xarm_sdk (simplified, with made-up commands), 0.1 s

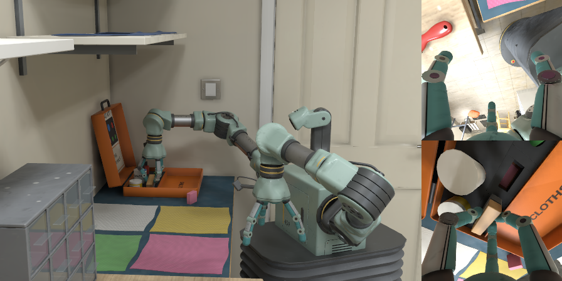R 404 -608 53, 4 -3 -100, -93 37 -4, 20, tips 0 -27 147, 8 8 144, -13 9 144. L 301 232 134, 0 0 -100, -17 -99 0, 142, tips 0 82 147, 71 -41 147, -71 -41 147. Base. Camera 867 1372 643, -33 -92 -21, -94 33 0
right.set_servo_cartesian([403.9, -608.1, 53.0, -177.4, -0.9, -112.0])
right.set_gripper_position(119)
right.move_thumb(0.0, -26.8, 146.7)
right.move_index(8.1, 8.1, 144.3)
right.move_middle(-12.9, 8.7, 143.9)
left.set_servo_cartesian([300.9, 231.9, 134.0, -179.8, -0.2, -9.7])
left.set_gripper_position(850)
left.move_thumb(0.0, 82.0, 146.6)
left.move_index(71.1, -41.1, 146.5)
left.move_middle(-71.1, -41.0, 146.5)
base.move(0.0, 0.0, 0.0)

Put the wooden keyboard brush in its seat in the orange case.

right.set_servo_cartesian([403.0, -608.3, 44.5, -177.5, -0.8, -112.0])
right.set_gripper_position(27)
right.move_thumb(0.0, -16.8, 143.7)
right.move_index(4.1, 2.1, 141.3)
right.move_middle(-9.9, 5.7, 141.9)
left.set_servo_cartesian([301.0, 231.7, 134.0, -179.8, -0.2, -9.7])
